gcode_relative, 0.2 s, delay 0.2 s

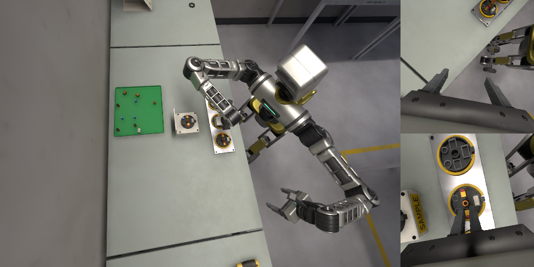R 282 -122 42, -16 -27 -95, -86 52 0, 11. L 379 306 177, 0 -42 -91, -100 -1 0, 84. Base. Camera 700 60 953, -29 -21 -93, -77 63 10

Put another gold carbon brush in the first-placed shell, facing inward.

T1 G91 G1 X0.1 Y0.0 Z0.0 A0.1 B0.4 C0.0 S20.9
